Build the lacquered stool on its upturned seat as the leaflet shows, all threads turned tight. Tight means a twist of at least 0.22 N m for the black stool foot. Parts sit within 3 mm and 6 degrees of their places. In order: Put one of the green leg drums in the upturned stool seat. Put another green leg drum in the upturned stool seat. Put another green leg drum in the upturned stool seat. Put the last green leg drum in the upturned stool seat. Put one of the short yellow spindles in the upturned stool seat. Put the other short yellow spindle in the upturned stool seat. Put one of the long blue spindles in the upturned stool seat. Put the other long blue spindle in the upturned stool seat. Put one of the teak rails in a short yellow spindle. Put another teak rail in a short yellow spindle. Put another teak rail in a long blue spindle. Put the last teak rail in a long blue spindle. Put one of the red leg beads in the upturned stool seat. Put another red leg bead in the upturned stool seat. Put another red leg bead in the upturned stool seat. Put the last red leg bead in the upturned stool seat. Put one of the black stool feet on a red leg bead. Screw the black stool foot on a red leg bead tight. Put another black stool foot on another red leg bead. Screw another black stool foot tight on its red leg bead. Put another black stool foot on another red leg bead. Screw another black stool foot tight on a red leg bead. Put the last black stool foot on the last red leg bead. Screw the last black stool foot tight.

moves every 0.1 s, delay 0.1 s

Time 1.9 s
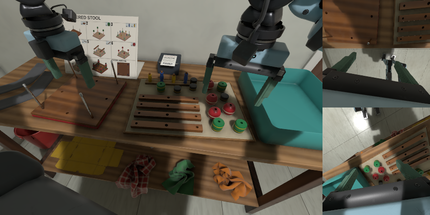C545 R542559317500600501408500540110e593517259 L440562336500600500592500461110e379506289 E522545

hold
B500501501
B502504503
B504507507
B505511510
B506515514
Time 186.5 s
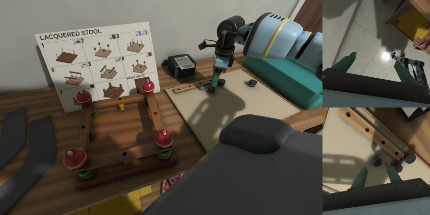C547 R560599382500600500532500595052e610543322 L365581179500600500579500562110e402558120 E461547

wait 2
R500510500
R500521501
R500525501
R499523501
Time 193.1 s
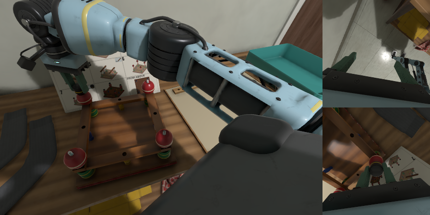C547 R433579345500600501404499528035e506535322 L365581179500600500579500562110e402558120 E461547

R500502500500518500500
R500502500500532500500
R500502500500544500500
R500502500500551500500
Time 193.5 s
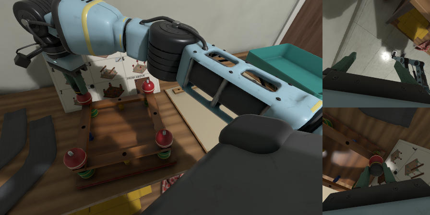C547 R433579345500600501419499559035e506535322 L365581179500600500579500562110e402558120 E461547

R500502500500554500500
R500502500500556500500
R500502500500556500500
R500502500500557500500
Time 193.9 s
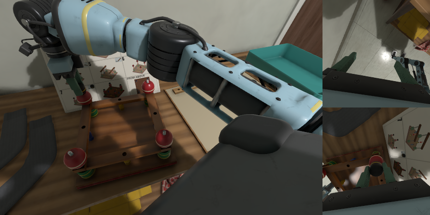C547 R433579345500600500497500600035e506535322 L365581179500600500579500562110e402558120 E461547

R500502500500557500500
R500502500500556500500
R500502500500556500500
R500502500500557500500
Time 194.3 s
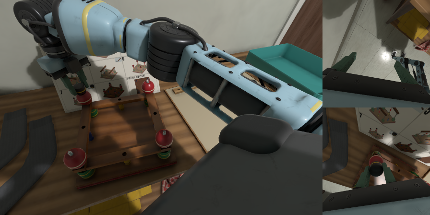C547 R433579345499600500572500569035e506536322 L365581179500600500579500562110e402558120 E461547

R500502500500556500500
R500501500500556500500
R500501500500556500500
R500501500500551500500
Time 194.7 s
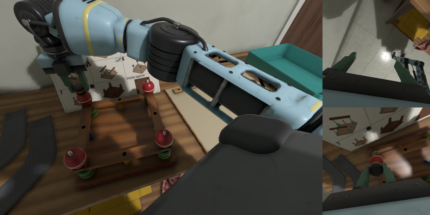C547 R433580345499600500600501493035e506536322 L365581179500600500579500562110e402558120 E461547

R500501500500541500500
R500501500500524499500
R500501500500509499500
R500501500500502500500
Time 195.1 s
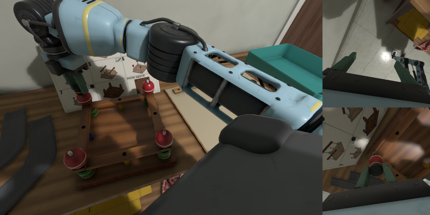C547 R433580345500600500590501456035e506536322 L365581179500600500579500562110e402558120 E461547

hold
hold
R500501500500500500510
R500501500500500500509
hold
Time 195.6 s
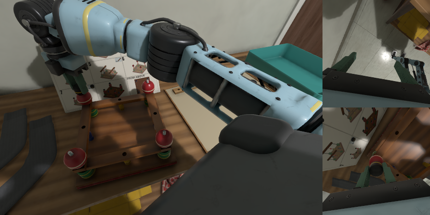C547 R433580345499600500590501456040e506536322 L365581179500600500579500562110e402558120 E461547

hold
R500500500500496500500
R500500500500477500500
R500500500500457500500
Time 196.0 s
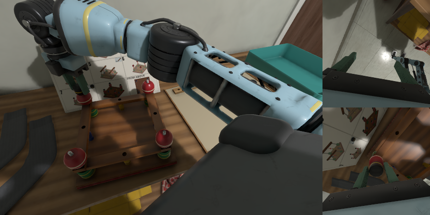C547 R433580345500600500591501458044e506536322 L365581179500600500579500562110e402558120 E461547

R500500500500447500500
R500500500500445500500
R500500500500444500500
R500500500500445500500
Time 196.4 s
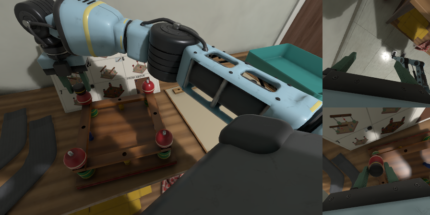C547 R433580345500600500596500528044e506536322 L365581179500600500579500562110e402558120 E461547

R500500500500444500500
R500500500500444500500
R500500500500444500500
R500500500500444500500
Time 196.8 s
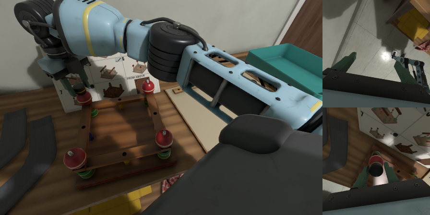C547 R433580345500600500534500594044e506536322 L365581179500600500579500562110e402558120 E461547

R500500500500445500500
R500500500500445500500
R500500500500444500500
R500500500500444500500
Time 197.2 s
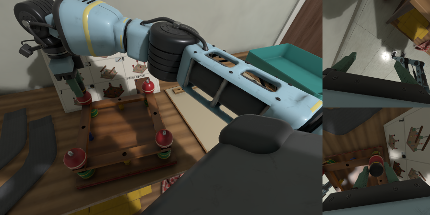C547 R433580345500600501453499588044e506536322 L365581179500600500579500562110e402558120 E461547

R500500500500444500500
R500500500500445500500
R499500500500444500500
R499500500500444500500
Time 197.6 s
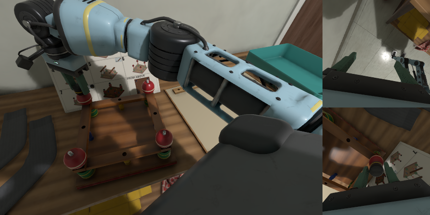C547 R433580345499600501403499525044e506535322 L365581179500600500579500562110e402558120 E461547

R500500500500444499500
R501500500500445499500
R500500500500445500500
R500500500499449500500
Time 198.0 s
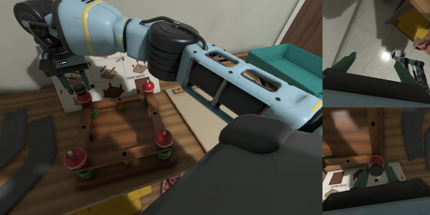C547 R433580345500600501411500454044e506535322 L365581179500600500579500562110e402558120 E461547

R500500500500468500500
R500500500500488500500
hold
R500500500500500500460
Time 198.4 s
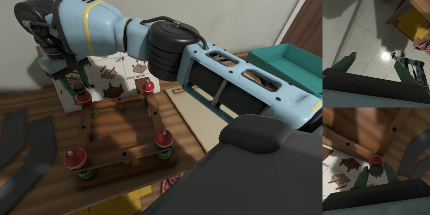C547 R433580345499600500444500417044e506535322 L365581179500600500579500562110e402558120 E461547

R500500500500501500460
R500500500500501500460
R500500500500500500490
R500500500500504500490
